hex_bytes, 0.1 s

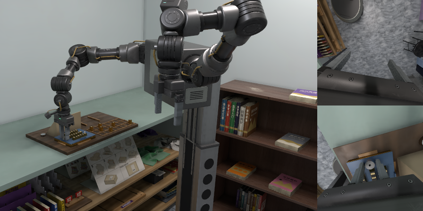R -470 706 1651, 0 100 0, -78 0 63, 33. L 40 342 994, 0 100 0, 47 0 -88, 110. Base. Camera 762, 1 30 95, 100 -4 0

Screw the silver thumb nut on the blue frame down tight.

8008008007FD800565B25800800800800800800000800800800
